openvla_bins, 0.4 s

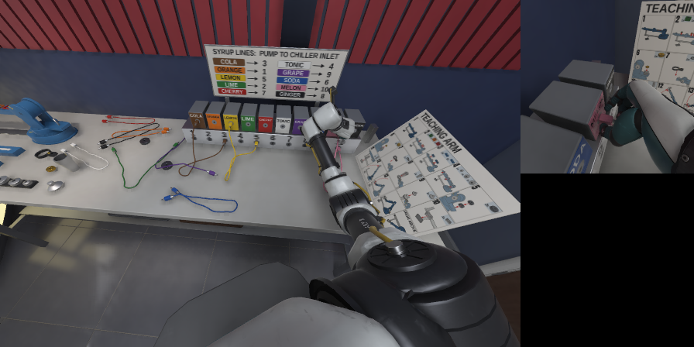R 341 -194 772, 5 2 100, 100 8 -5, 11, tips 11 31 123, 15 71 126, 7 44 65, -10 41 58, -22 41 53. Base. Head -25 48. Camera 600, 1 -64 -76

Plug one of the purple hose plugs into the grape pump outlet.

120 124 94 119 129 119 41 129 128 129 128 126 127 128 128 132 128 127 131 128 127 130 128 128 128 128 128
